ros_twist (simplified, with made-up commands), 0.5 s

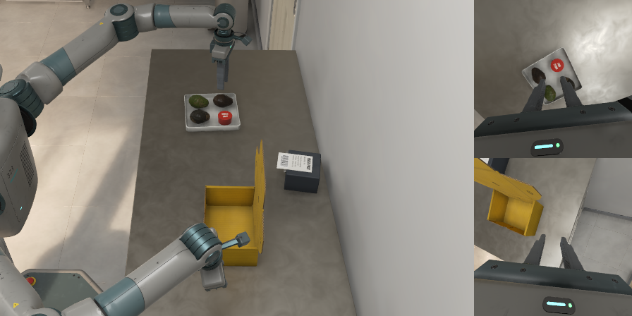R 672 -272 187, 17 36 -92, 18 -93 -33, 40. L 674 554 164, 0 -1 -100, -26 -96 1, 40. Base. Camera 657 -1040 1316, 4 72 -69, 100 -1 4

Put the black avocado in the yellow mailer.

right_twist: {linear: {x: 0.000, y: 0.000, z: 0.000}, angular: {x: 0.01, y: 0.00, z: 0.00}}
right_gripper: {position: 0.040}
left_twist: {linear: {x: 0.001, y: 0.001, z: -0.001}, angular: {x: 0.00, y: 0.00, z: 0.00}}
left_gripper: {position: 0.040}
cmd_vel: {linear: {x: 0.000, y: 0.000}, angular: {z: 0.000}}
